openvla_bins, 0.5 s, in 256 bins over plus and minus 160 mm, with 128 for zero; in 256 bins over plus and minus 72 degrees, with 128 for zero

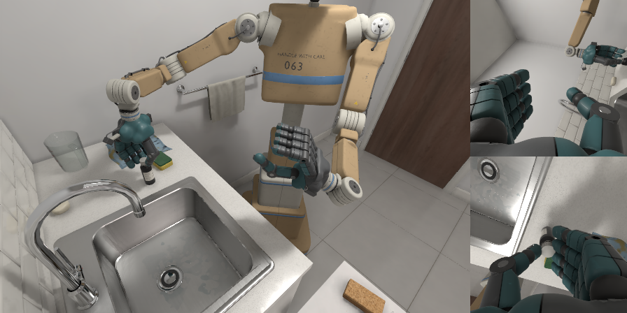R -349 6 863, -4 76 64, -89 -32 33, 19, tips 0 -27 180, 43 18 183, 14 18 183, -14 18 183, -43 18 183. L 103 -17 633, -86 -47 -21, -45 50 74, 75, tips 0 52 181, 43 -49 184, 14 -49 184, -14 -49 184, -43 -49 184. Camera 673, 2 -78 -62

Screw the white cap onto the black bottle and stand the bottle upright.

128 128 128 128 128 129 38 128 114 132 128 136 130 128 136 130 128 137 130 128 136 130 128 128 128 128 128 128 123 128 128 128 128 128 128 128 128 128 128 128 128 128 128 128
